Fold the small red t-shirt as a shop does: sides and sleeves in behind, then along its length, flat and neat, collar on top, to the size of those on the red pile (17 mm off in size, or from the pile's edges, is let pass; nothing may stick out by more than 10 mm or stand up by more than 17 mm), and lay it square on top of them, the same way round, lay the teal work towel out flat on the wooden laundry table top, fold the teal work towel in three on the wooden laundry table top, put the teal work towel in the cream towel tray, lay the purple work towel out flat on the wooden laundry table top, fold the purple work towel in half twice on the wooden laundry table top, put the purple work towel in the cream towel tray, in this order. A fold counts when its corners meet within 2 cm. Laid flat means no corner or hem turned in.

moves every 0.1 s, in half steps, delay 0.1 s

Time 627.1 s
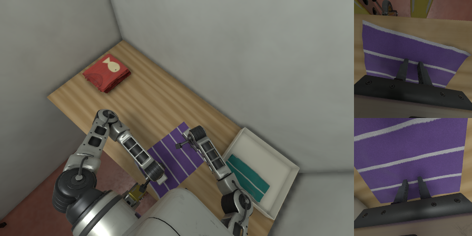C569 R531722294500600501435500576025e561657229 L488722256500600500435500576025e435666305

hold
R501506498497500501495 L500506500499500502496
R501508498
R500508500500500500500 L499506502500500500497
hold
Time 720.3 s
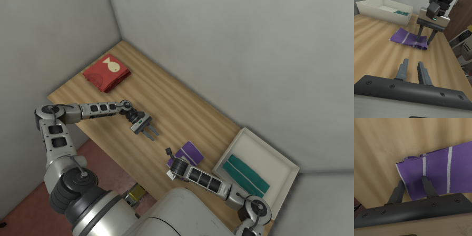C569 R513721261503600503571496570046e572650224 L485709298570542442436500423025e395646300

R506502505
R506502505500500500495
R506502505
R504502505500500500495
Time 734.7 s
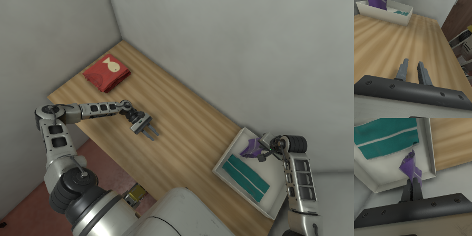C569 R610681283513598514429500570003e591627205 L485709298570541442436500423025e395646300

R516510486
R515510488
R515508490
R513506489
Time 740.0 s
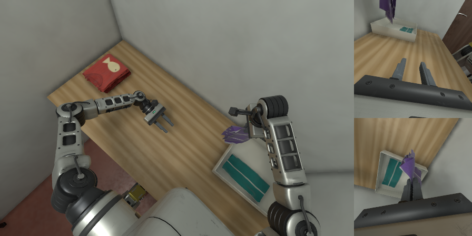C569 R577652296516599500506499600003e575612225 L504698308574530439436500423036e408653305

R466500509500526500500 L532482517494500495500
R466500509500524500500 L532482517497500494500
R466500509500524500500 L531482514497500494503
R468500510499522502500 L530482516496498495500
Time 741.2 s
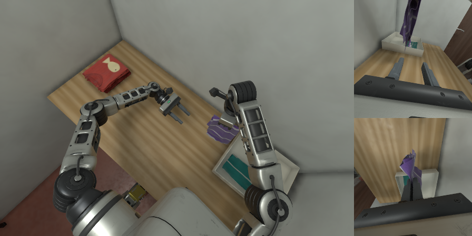C569 R556652301513599492553500585003e561611236 L523687318576517437436500423047e427657309

R479500505500512500500 L518490509497500496503
R481502506500512500500 L517490507
R482502504502512501500 L512492507498498499500
R490500502 L507496504
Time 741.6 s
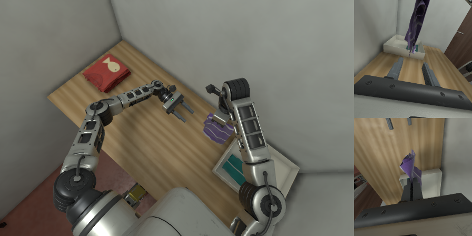C569 R552652302513599490561500579003e557611238 L526685320576514437436500423050e432658310

R497500501500502500500
hold
R500500500
hold
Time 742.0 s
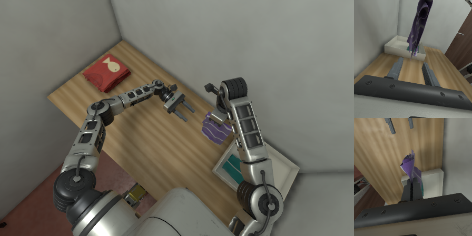C569 R550652303512599490564500577003e557611238 L527685320577514437437500423050e432658310

hold
hold
hold
hold
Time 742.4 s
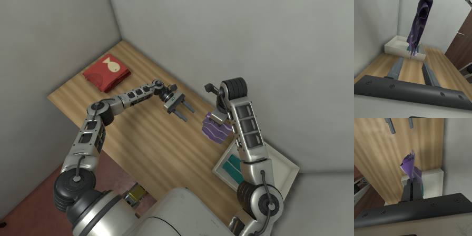C569 R550652303512599490564500577003e557611238 L527685320577514437437500423050e432658310

hold
hold
L506500497499500497503
L514498491499500497505
L520496488497500496500
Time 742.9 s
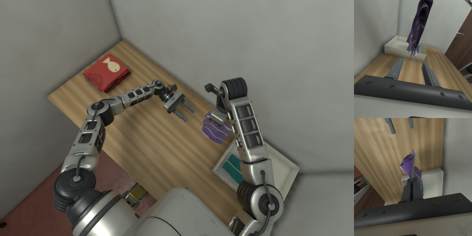C569 R550652303512599490563500577003e557611238 L528685320577513437437500423050e432658310

L522494484496502495504
L525496482
L528496481497500496500
L530496477497500496500
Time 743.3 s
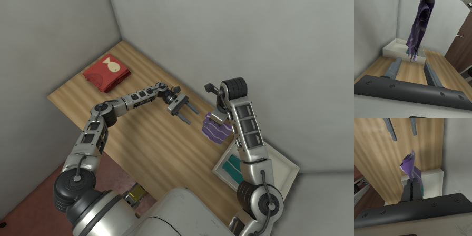C569 R550652303512599490564500577003e557611238 L532684317577510436436500423059e435659309

L531498476497500496500
L533498477497500496500
L534500475497498496500e517504498
L532500474
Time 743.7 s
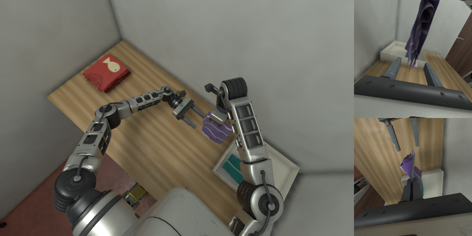C569 R550652303512599490564500577003e557611238 L539683312577506436436500423059e439661308

L531498476498500499500
L528500476498500499500
L528500476499500497500
L525500479
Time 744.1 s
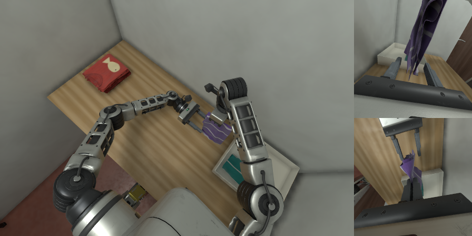C569 R550652303512599490563500577003e557611238 L546683306577504437437500423059e443662307

L523500483498500499500
L520500483
L516500486
hold
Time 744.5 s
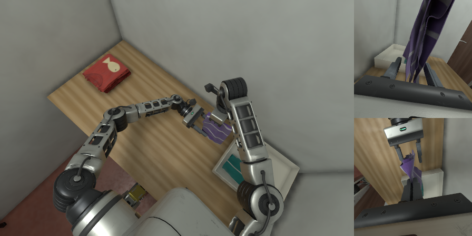C569 R550652303512599490563500577003e557611238 L551683303577503436436500423059e446664306

L503500499
L500500500500500500497
hold
L500500500500500500497
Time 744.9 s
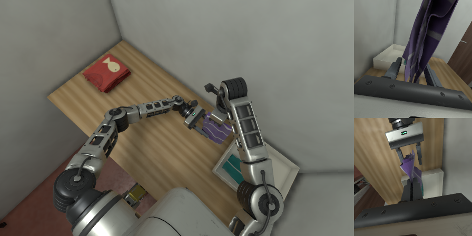C569 R550652303512599490563500577003e557611238 L552683301577503436436500423056e447664306

hold
L500500500500500500497
hold
L500500500500500500497
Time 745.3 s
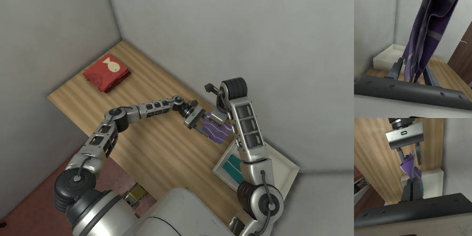C569 R550652303512599490564500577003e557611238 L552683301577503436436500423050e447664306

hold
L500500500500500500497
hold
L500500500500500500497
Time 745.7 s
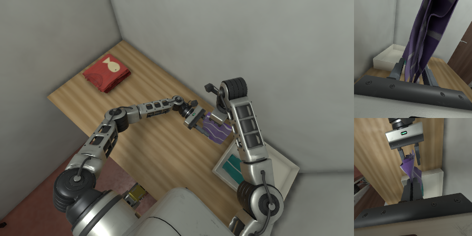C569 R550652303512599490564500577003e557611238 L552683301577503436436500423044e447664306

hold
L500500500500500500497
hold
L500500500500500500497
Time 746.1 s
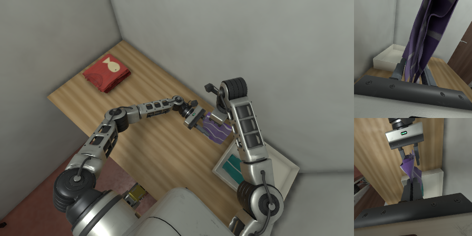C569 R550652303512599490563500577003e557611238 L552683301577503436436500423038e447664306

hold
L500500500500500500497
hold
L500500500500500500497
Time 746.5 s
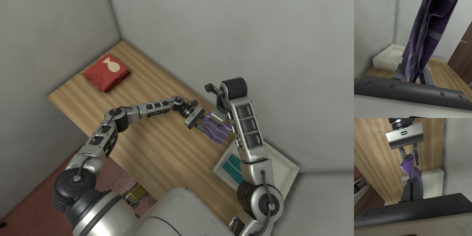C569 R550652303512599490563500577003e557611238 L552683301577503436436500423032e447664306

hold
L500500500500500500497
hold
L500500500500500500497
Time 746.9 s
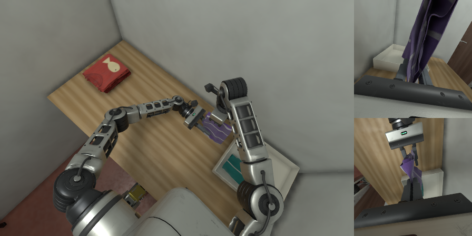C569 R550652303512599490563500577003e557611238 L552683301577503436436500423026e447664306

hold
L500500500500500500497
hold
L500500500500500500497
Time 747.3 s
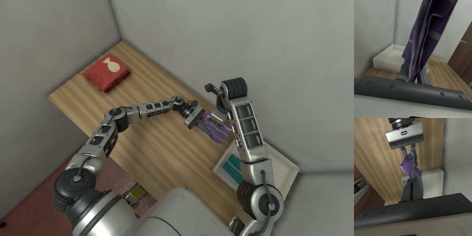C569 R550652303512599490563500577003e557611238 L552683301577503436436500423020e447664306

hold
L499500502500500500497
hold
L500498500500500500497
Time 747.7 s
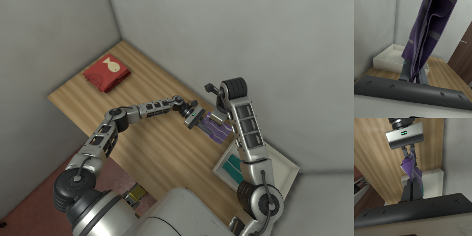C569 R550652303512599490563500577003e557611238 L552683301577503436436500423014e447664306

hold
L500500500500500500497
hold
L500500500500500500497
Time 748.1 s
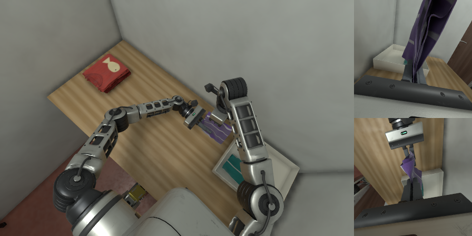C569 R550652303512599490563500577003e557611238 L552683301577503436436500423007e447664306

hold
hold
hold
hold
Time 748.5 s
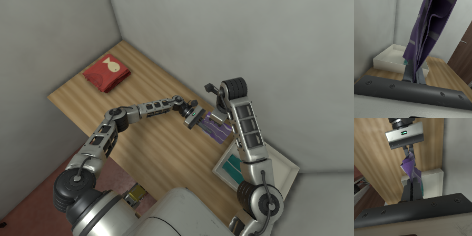C569 R550652303512599490564500577003e557611238 L552683301577503436436500423005e447664306

L500500500500500500509
hold
hold
hold
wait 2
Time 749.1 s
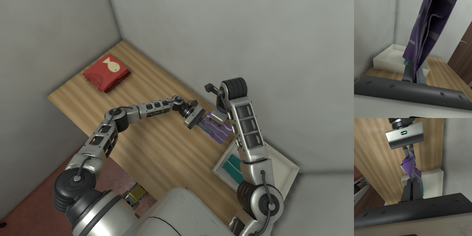C569 R550652303512599490564500577003e557611238 L552683301577503436436500423005e447664306

L500500500500500500510
L500500500500500500503
L500500500504500497497
L500500500507500495497
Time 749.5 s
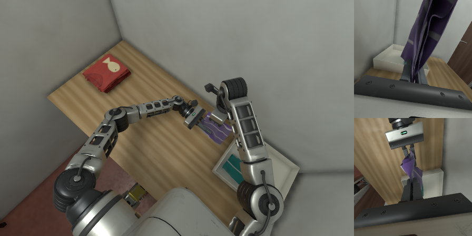C569 R550652303512599490563500577003e557611238 L552683301577503436436500423009e447664306

L502502501512500490497
L502502501516500486500
L500504500521500482497
L500504500524500481500
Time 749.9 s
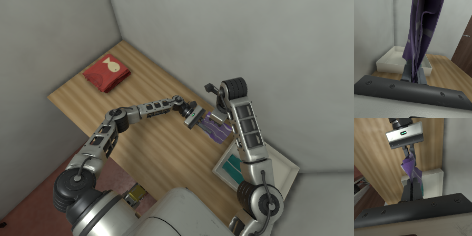C569 R550652303512599490564500577003e557611238 L553683301577503437437513424009e447664306

L500506500526500480500
L500506500527500478504
L502506501528500476500
L502508501528500476500
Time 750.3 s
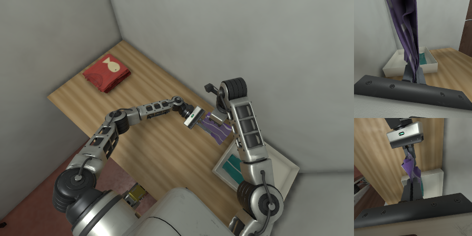C569 R550653303512599490563500577003e557611238 L553684302578503437441538429008e447666304

L500506500528500476497
L500506500528500476500
L500504500528500476500
L500508500527500478504
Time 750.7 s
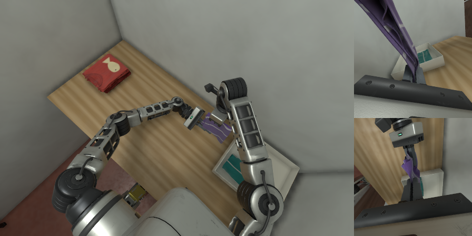C569 R550653303512599490564500577003e557611238 L553685302578502438449560438005e448668303

L500510500527500478497
L500508500528500476497
L500506500530500477500e498502499
L498510499530500477500
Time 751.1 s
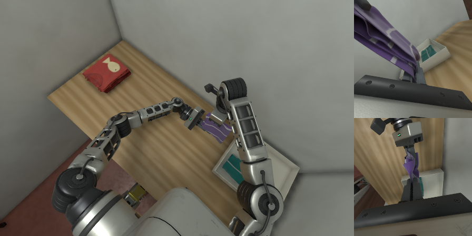C569 R550653303512599490563500577003e557612238 L553686302579501438462579452005e448670301

L498510499529500479500
L496512498528500481509
L497514496525500482500
L497514496522500484509e509528473
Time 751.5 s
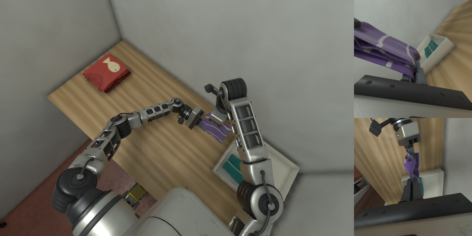C569 R550653303512599490564500577003e557612238 L553686302579500439477593471008e448671301

L499516497517500489500e517540459
L498518499513500493509e518536462
L496520498e515524472
L496520498504500502509e509514482
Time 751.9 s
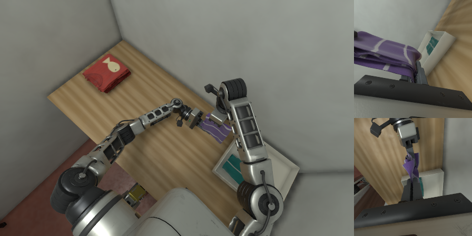C569 R550653303512599490564500577003e557612238 L553686302579499439488598482011e451677294

L496524498e507510488
L498522499501500503509e508510489
L498520499e507508490
L500510500497500501497
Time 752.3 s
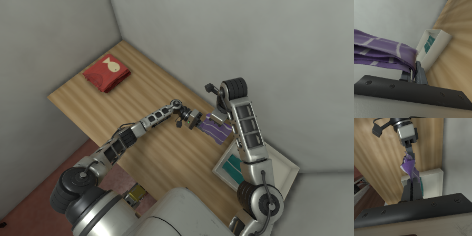C569 R550652303512599490564500577003e557611238 L553690302579500439487598484012e453680291

L500512500495500504509
L500514500492500507497
L500514500490500511500
L500514500487500511503
